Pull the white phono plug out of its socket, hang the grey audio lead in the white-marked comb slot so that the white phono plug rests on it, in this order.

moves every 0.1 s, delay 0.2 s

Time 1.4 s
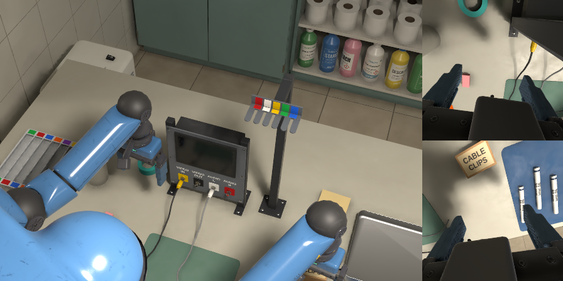C549 R555795407500600500589500454094e496759359 L460795480500600500589500454094e406751423

hold
B499497500
B497489500
B494479500
B491470500
B489462500
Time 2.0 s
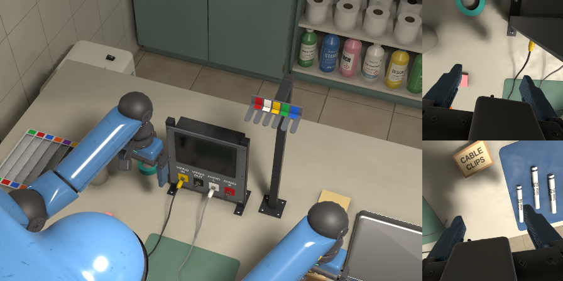C549 R557794405500600500589499454094e497759357 L461795479500600500589499454094e408751422

B488458500
B488458500
B489460500
B491465500
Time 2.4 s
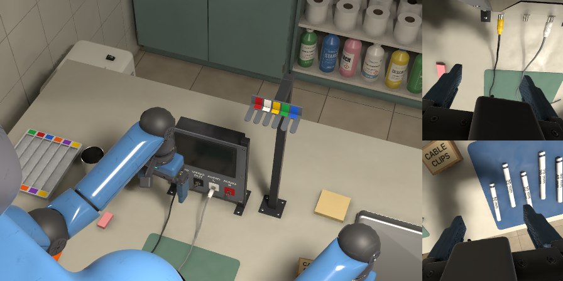C549 R570795392500600500589500454094e509759346 L475795466500600500589500453094e420751410

R498499502 B493473500
B495482500
B497491500
hold
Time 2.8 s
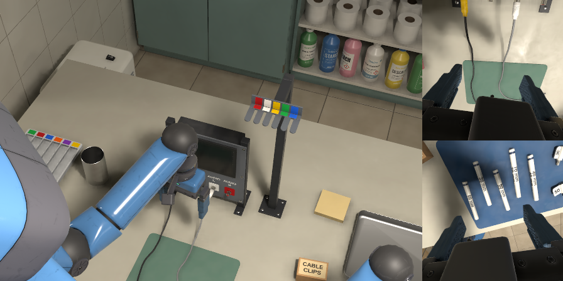C549 R581795382500600500589500454094e521759335 L486795456500600500589500453094e431751399

hold
L498500501
hold
hold
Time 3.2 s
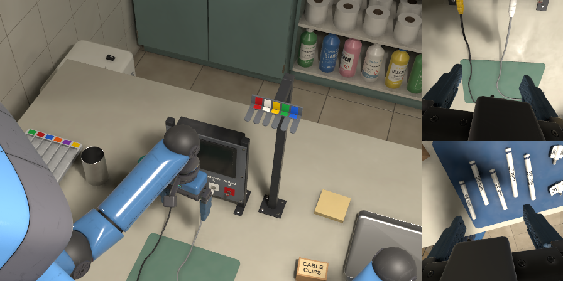C549 R581795382500600500589500454094e522759334 L486795455500600500589500453094e433751398

hold
hold
hold
hold
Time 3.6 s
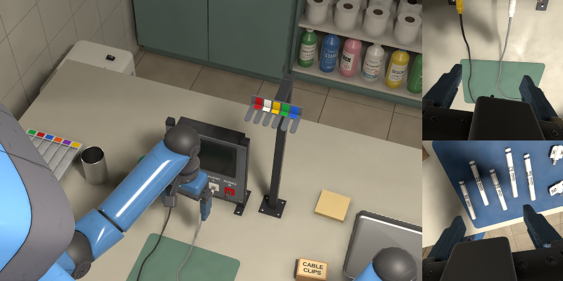C549 R582795382500600500589500453094e522759334 L487795455500600500589500453094e433751398

L504504504503499498460
L510508508507497497460
L514512512511496496460
L517514516513496495500
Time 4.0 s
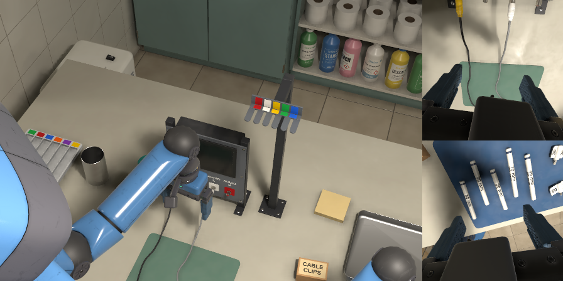C549 R581795382500600500589500454094e522759334 L488796456502600503589500455094e433752397

L516515519514495494460
L514515520514495494465
L510512516511496495500
L506508512508498496500
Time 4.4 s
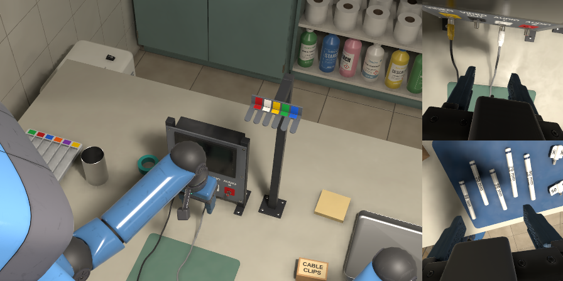C549 R582795382500600500589500454094e522759334 L495802463508597522592501461047e433753395

L503504507505499497500
hold
hold
hold
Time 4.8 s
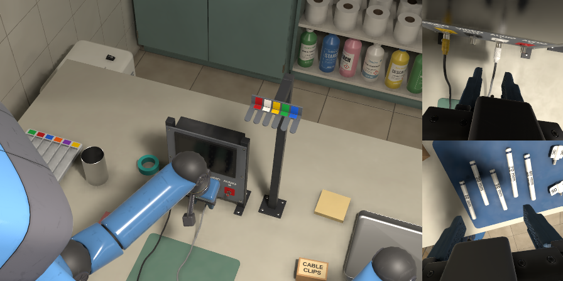C549 R582795382500600500589500454094e522759334 L497806468513594532593500464034e433754394

hold
L502505508500499501500
L505509515500498501500
L507510517
L507509516
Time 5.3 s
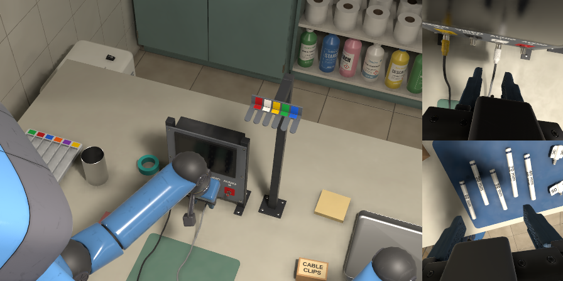C549 R582795382500600500589500454094e522759334 L498807469512594532594500465034e433753395

L506507513
L504504508
L501502503
hold
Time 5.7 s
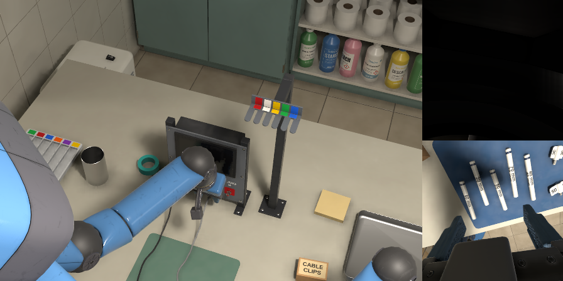C549 R582795382500600500589500454094e522759334 L501811476511594532594501466034e438747401

hold
L500499500500500500466
hold
L500500500
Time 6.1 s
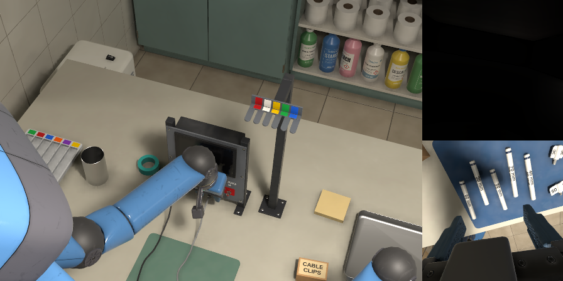C549 R582795382500600500589500454094e522759334 L501811477511594532594500466034e439746402

hold
hold
hold
hold
hold
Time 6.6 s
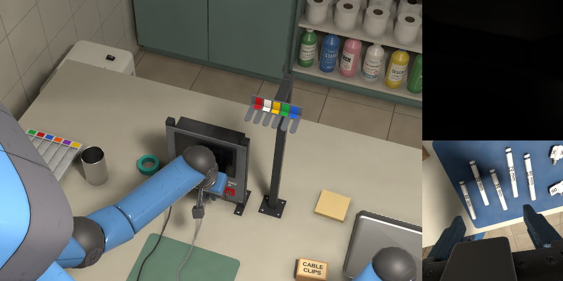C549 R582795382500600500589500454094e522759334 L501811477511594532594500466011e439746402

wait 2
L499500498
L498500496
L497500494
L496499491
L495499488
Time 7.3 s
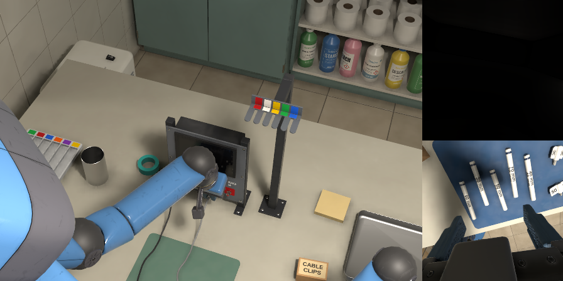C549 R582795382500600500589500454094e522759334 L501811477512594533594500466010e438747401

L494499486
L493499483
L494498484500500500500
L497491484504500499500
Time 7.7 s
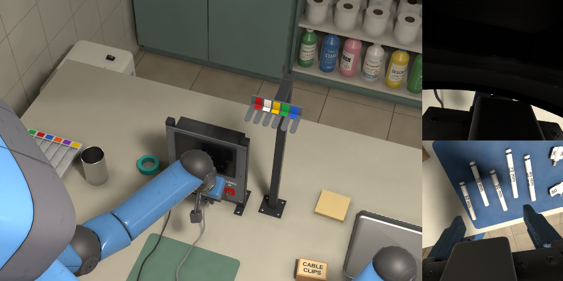C549 R582795382500600500589500454094e522759334 L500811473511594532594500466010e437749399

L500481483508500497500
L503469481511500496500
L507458479514500496500
L509453479515500495500
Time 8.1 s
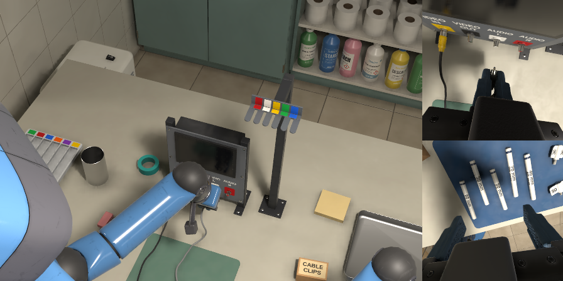C549 R582795382500600500589500454094e522759333 L499805465514591539594500465010e431755390

L510452480515500495500
L512452482515500495500
L513452484516500495500
L513452484516500495500
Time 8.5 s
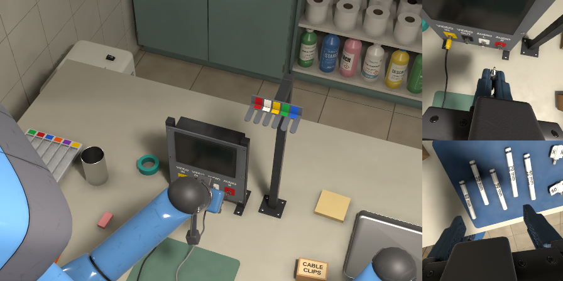C549 R582795382500600500589500454094e522759334 L502785456521579558594500465010e426761380

L514450484516500494500
L514450484516500494500
L514450485516500495500
L515449486516500495500
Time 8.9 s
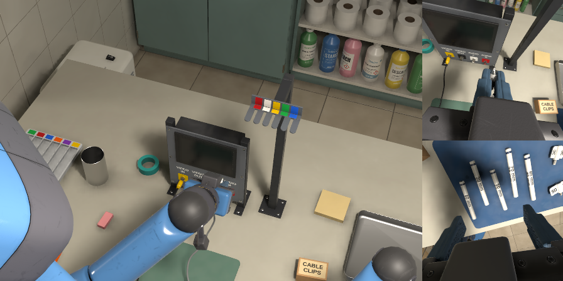C549 R582795382500600500589500454094e522759334 L508764449527561575594500466010e426762374

L515449486516500494500
L515450487516500494500
L515450489516500495500
L515448491517500495500
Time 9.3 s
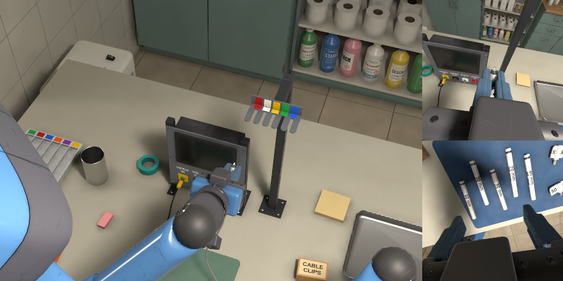C549 R582795382500600500589500454094e522759334 L514742443532539586594500465010e430761371

L514448493516500494500
L513453496515500495500
L511460500513500496500
L508470504510501497500
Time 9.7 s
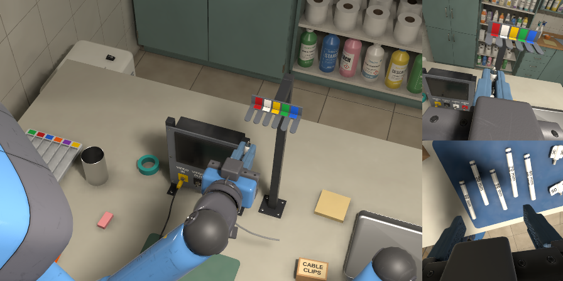C549 R582795382500600500589500454094e522759334 L520719439534515593594500466010e437758369

L505480506507501497500
L502490504
L500497501501500500500
hold
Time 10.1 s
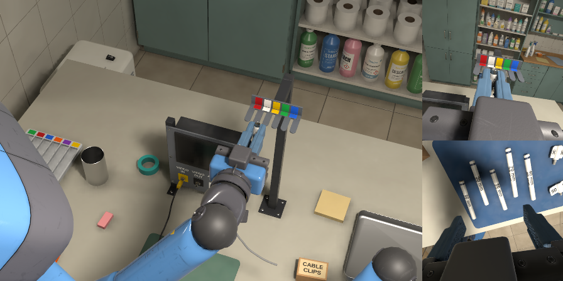C549 R582795382500600500589500454094e522759334 L523708440535501594594500465010e441756370

hold
L500499500
hold
hold
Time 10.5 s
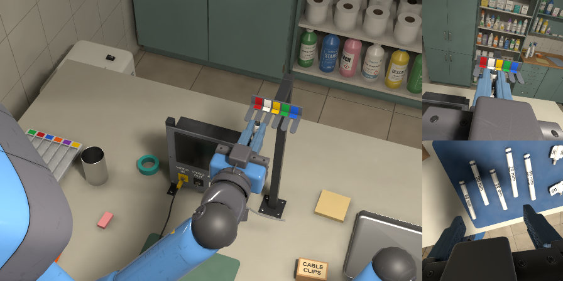C549 R582795382500600500589500454094e522759334 L523708440535500594594501465010e441756370

hold
hold
hold
hold
